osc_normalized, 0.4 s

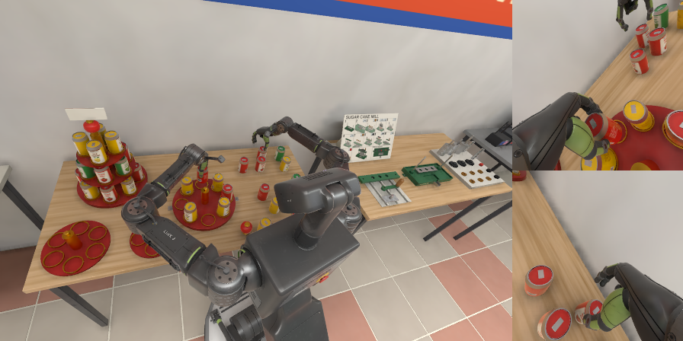R 659 -304 135, 0 0 -100, 96 27 1, 63, tips 15 8 125, 23 86 126, 7 86 125, -10 40 66, -21 39 60. L 589 56 137, -2 0 -100, -85 52 2, 44, tips 14 -16 124, 24 -75 125, 6 -76 125, -10 -42 57, -21 -41 52. Base. Camera -124 352 972, 53 -46 -71, -50 -85 17

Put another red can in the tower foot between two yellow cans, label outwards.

[0.030, -0.213, -0.099, -0.003, 0.007, -0.015, -0.30, 0.000, 0.000, 0.000, 0.000, 0.000, 0.000, 0.000, 0.000, 0.000, 0.000, 0.000, 0.000, 0.000, 0.000, 0.000, 0.067, -0.010, -0.181, 0.000, -0.003, 0.117, 0.39, 0.000, 0.000, 0.000, 0.000, 0.000, 0.000, 0.000, 0.000, 0.000, 0.000, 0.000, 0.000, 0.000, 0.000, 0.000, 0.000, 0.000, 0.000]
